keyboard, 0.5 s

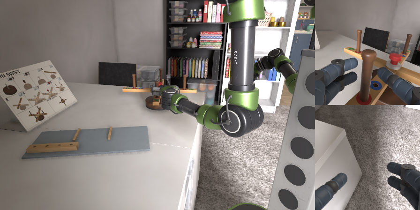R 499 365 1277, -17 71 69, 97 0 24, 59, tips 0 -39 145, 12 37 146, -12 37 146. L -3 350 1118, -51 8 86, 86 -1 51, 29, tips 0 23 145, 12 -23 147, -12 -22 146. Base. Camera 511, 0 37 93, 100 1 0

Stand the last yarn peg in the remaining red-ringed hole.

L> d54 r18 s55 k4 l3 z21 thumb 0 11 0 index 0 -10 0 middle 0 -11 0
